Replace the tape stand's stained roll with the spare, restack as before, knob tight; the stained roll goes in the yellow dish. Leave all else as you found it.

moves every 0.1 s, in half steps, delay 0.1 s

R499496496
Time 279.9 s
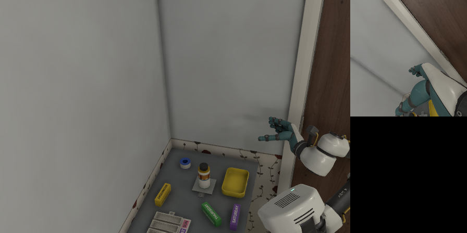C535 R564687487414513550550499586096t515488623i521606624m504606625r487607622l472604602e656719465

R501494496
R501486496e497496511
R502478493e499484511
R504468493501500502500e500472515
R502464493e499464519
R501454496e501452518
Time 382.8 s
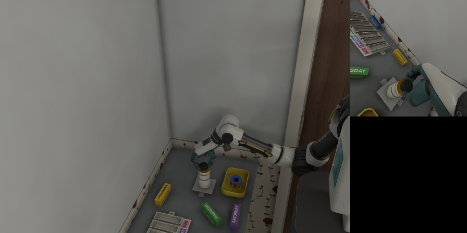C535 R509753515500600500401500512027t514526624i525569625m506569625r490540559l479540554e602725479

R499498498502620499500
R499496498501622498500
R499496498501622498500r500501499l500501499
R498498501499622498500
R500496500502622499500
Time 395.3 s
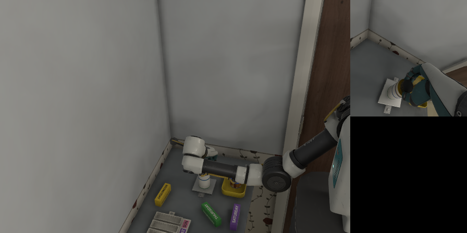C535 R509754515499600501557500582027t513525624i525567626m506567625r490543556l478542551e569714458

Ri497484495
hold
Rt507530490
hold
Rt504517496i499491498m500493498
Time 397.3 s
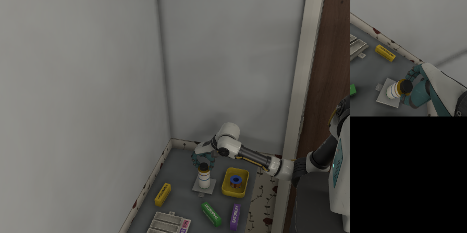C535 R509754515500600501407500537043t515518624i524575625m506576625r490541565l479539559e599727469

R499496498498382499500
R499496498498380499500
R499496498498378499500
R501496498498378499500
R499494498498378499500
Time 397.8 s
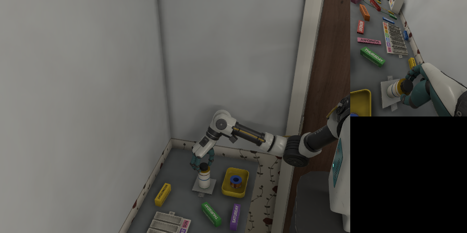C535 R509754515500600502419501441043t515518624i524575625m506576625r490540566l479539560e596718490

R499494498498384499500
R501494498498392499500
R503494495498426499500
hold
hold
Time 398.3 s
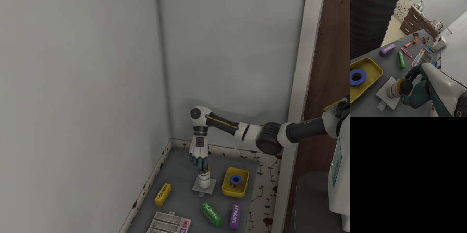C535 R509754515500600500487500401043t515518624i524575625m506576625r490540566l479539560e572703492

hold
hold
hold
hold
hold
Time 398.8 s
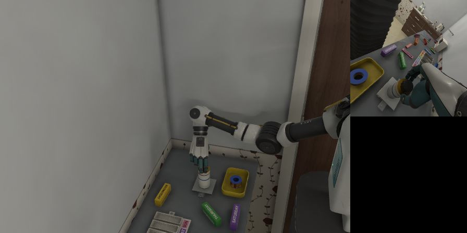C535 R509754515500600500487500401043t515518624i524575625m506576625r490540566l479539560e571702492

R501494496
hold
hold
hold
Rt500510500i500489500m500490500
Rt500512500i500488500m500488500
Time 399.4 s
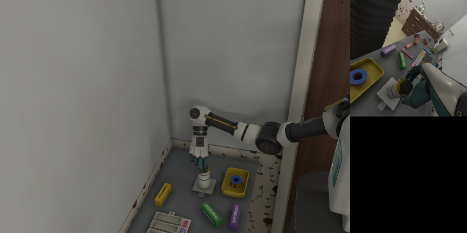C535 R509753515500600500487500401042t515518624i524575625m506575625r490540566l479539560e571702492

R501496498500502500500t500511500i500488500m500488500
Rt501500500i500498500m500500499
R502498499502506499500t501514496i499492497m500495497r500500499l500500499
R502498499502510499500t503529490i498486495m500488494r500500497l500500497
R502498499501528502500t504537485i497480493m499482493
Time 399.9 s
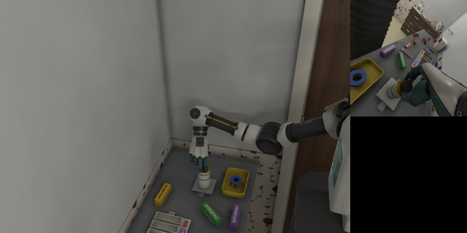C535 R509754515501600500485500401029t515524624i524568626m506568625r490540565l479539559e571702492

R501496498501550502500r500500497l501500497
R501496498501582502500t505536485i496479492m499481492r500500497l501501498
R501496498500606500500l501501498
R501496498500620500500r500500497l500500498
R501496498501622502500
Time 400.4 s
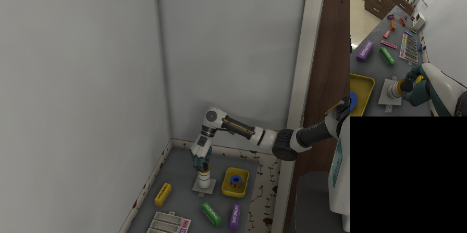C535 R509754515500600500432501427027t515525624i524568625m505567625r490540561l479540555e587712493

R501496498501622502500t504536485i498478493r500501497l500500498
R501496498501622502500
R499496496500620500500
R499496496500618500500r499501498l500501498
R499496496500618500500
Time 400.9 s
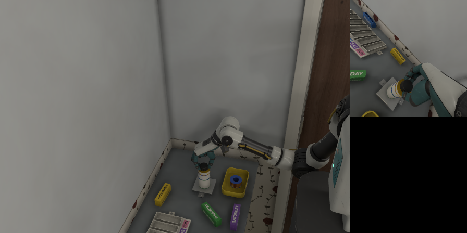C535 R509754515500600500402500520026t514525624i526567626m505567625r490541558l479540553e602725479

R499496498502618499500
R499496496502614499500t506536485r500502499l500501499
R499496496502602499500
R499496498499594498500
R500496500499586498500t511536485
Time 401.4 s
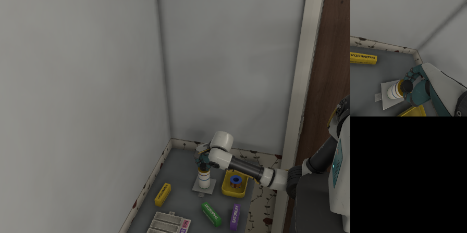C535 R509754515499600500457499590025t509526624i527566626m505567625r490543555l478542550e591726458

R502496499499582498500
R503494497502576499500t516537485i494481493
R503494497500572500500
R501494498500566500500t519536485i494480492
R499494496499544498500t521537485m500483493
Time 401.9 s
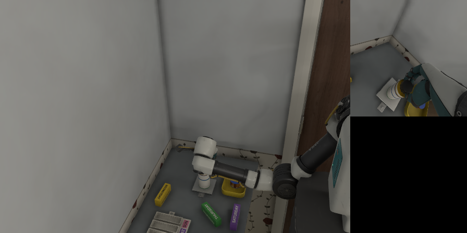C535 R509754515500600501520500598024t505527623i525565626m505565624r490543555l478542550e577720455

R497494497500520500500
Rt523537484m500487494
hold
hold
Rt513521494i498487496m500494498
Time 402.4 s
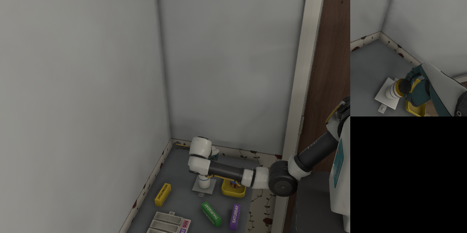C535 R511754515500600501533499594022t508527623i523567626m505562623r490543555l478542550e574718456

R489494499498498501500t500501500i500498500m500500501
Rt498497500i500501500m500503501
R489496499499496502500t499496500i500503500m500504500
Rt503491500i500508499m500510500r500499502l500499501
R497496497500496500500t507479500i500521499m501523500r500498504l500499503
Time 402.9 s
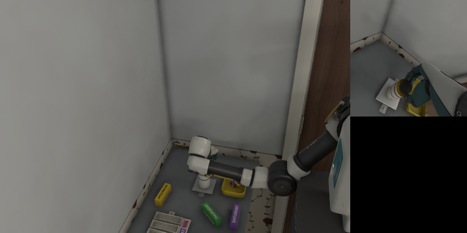C535 R509753515500600501532499595030t505523623i523570626m505567625r490543555l478542550e573718457

R501484496500494500500t508479500m501526499r500497505l501498506
R503470495500488500500t506487501i500512500m501516500r500499506l501499504
R508452498501482504500t503497501m500504500r500499503
R514440498504478507500m500498501r500500502l500500502
R531438499508476514500r500500502
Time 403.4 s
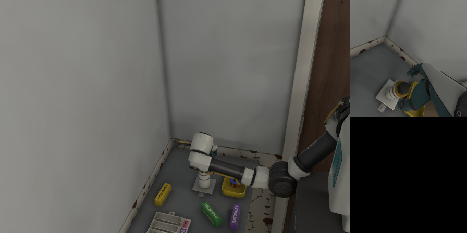C535 R509747515499600501523499597072t514503624i523590626m506591625r490540562l478540556e574718456

R544444500510474520500r500500502
R555448502514472525500r500500502l500500502
R557448502514474527500r500500502
R555452502514476525500
R549456502513478523500l501500501
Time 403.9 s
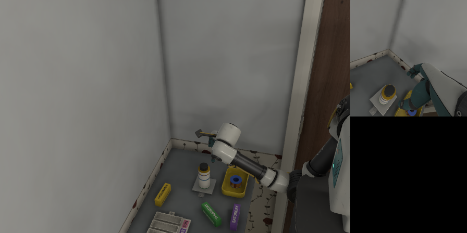C535 R520734516479597508502492600071t514504625i523590626m506589625r490540565l478540559e589726453

R534466502509482516500
R521478500507490510500l501499501
R508488498504496505500
hold
hold
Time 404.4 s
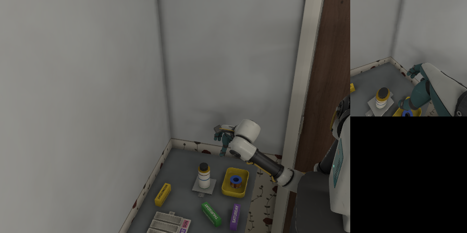C535 R526728517467594511492486599071t514504625i523590626m506589625r490540566l479539560e602730454

hold
hold
hold
hold
hold
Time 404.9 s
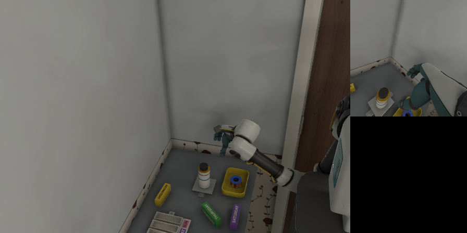C535 R526728517467594511493486599071t514504625i523590626m506589625r490540566l479539560e602730454

hold
hold
hold
hold
hold
